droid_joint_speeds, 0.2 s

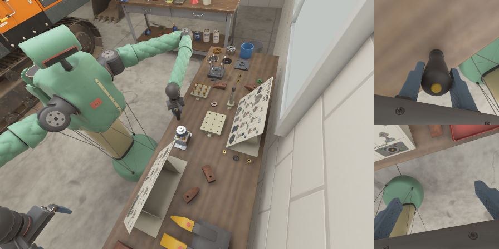R joints 28 102 -8 119 -70 102 -152, 507 -580 359, 0 0 -100, 0 -100 0, 110. L joints 89 58 -96 135 84 -85 28, 538 200 77, 0 0 -100, -76 -65 0, 37. Torso joints 653. Base. Camera 968 -386 984, -30 48 -83, 90 42 -8

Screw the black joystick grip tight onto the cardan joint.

[0.00, 0.00, 0.00, 0.00, 0.00, 0.00, 0.00, 0.00, 0.02, -0.01, 0.01, 0.01, 0.02, -0.03, 0.01, 0.75, 0.000, 0.000, 0.000, 0.00]
